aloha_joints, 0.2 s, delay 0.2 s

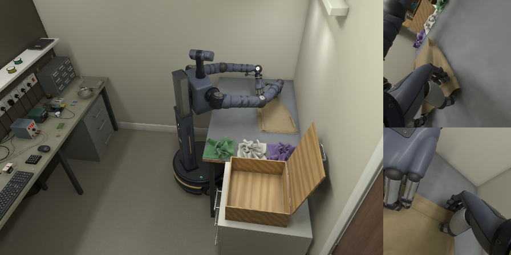R joints 78 20 -77 51 92 -56 -28, 709 -88 23, 0 0 -100, 61 80 0, 43, tips 15 18 124, 21 76 126, 4 76 125, -13 77 122, -28 78 109. L joints 76 12 -75 54 109 -79 -92, 599 -10 25, 17 -12 -98, 57 82 0, 43, tips 15 -18 124, 21 -76 125, 4 -76 125, -13 -77 122, -27 -79 109. Torso joints 590. Base. Camera -700 -1684 1517, 27 70 -67, 91 -41 -7
[1.328, 0.213, -1.309, 0.948, 1.895, -1.372, -1.608, 0.45, 0.015, -0.018, 0.124, 0.021, -0.076, 0.125, 0.004, -0.076, 0.125, -0.013, -0.077, 0.122, -0.027, -0.079, 0.109, 1.356, 0.345, -1.345, 0.893, 1.601, -0.977, -0.482, 0.45, 0.015, 0.018, 0.124, 0.021, 0.076, 0.126, 0.004, 0.076, 0.125, -0.013, 0.077, 0.122, -0.028, 0.078, 0.109, 0.590, 0.000, 0.000, 0.000]

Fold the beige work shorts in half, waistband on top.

[1.313, 0.208, -1.309, 0.937, 1.887, -1.365, -1.621, 0.45, 0.015, -0.018, 0.124, 0.021, -0.076, 0.125, 0.004, -0.076, 0.125, -0.013, -0.076, 0.122, -0.027, -0.078, 0.109, 1.342, 0.337, -1.342, 0.877, 1.599, -0.965, -0.496, 0.45, 0.015, 0.018, 0.124, 0.021, 0.076, 0.126, 0.004, 0.076, 0.125, -0.013, 0.077, 0.122, -0.028, 0.078, 0.109, 0.590, 0.000, 0.000, 0.000]
